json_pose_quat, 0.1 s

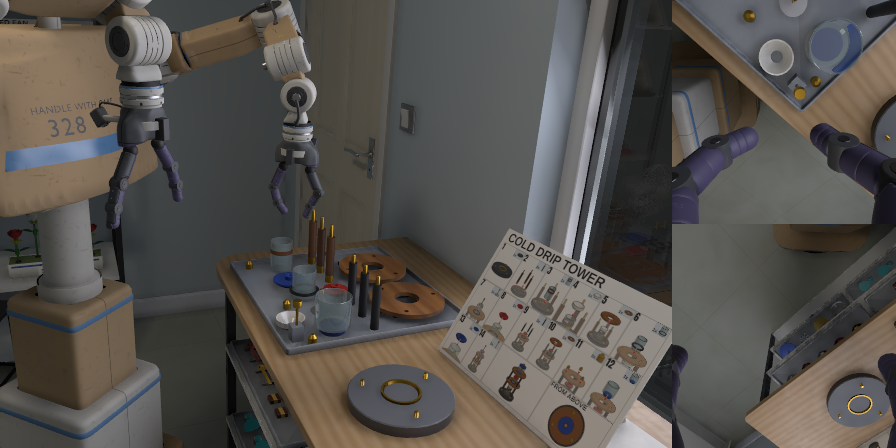R 366 -184 397, 0 0 -100, 0 100 0, 126, tips 0 -74 146, 0 74 147. L 420 212 290, 0 0 -100, 100 1 0, 35, tips 0 26 146, 0 -25 146. Base. Camera 954 -904 687, -35 88 -33, 92 38 5
{"right": {"position": [0.366, -0.184, 0.397], "rotation": [0.001, 0.000, -1.000, 0.000], "gripper": 0.126, "thumb": [0.000, -0.074, 0.146], "index": [0.000, 0.074, 0.147]}, "left": {"position": [0.420, 0.212, 0.290], "rotation": [0.000, -0.702, -0.712, 0.003], "gripper": 0.035, "thumb": [0.000, 0.026, 0.146], "index": [0.000, -0.025, 0.146]}, "base": [0.000, 0.000, 0.000]}

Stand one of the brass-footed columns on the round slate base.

{"right": {"position": [0.366, -0.184, 0.398], "rotation": [0.000, 0.000, -1.000, 0.000]}, "left": {"position": [0.416, 0.251, 0.272], "rotation": [0.001, -0.571, -0.821, 0.002]}}
